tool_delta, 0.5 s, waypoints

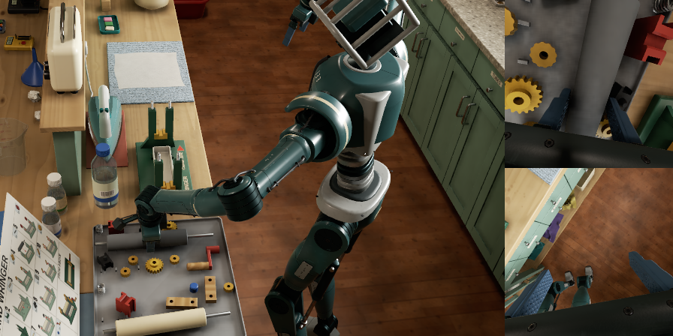R 238 1093 1953, -23 96 12, 50 1 87, 110. L -161 1393 1288, -5 96 26, -19 -27 95, 52. Base. Camera 2286, 6 65 76, 100 -9 0

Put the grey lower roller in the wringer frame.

R500500500500499500500 L500502492500500500481 B500500500
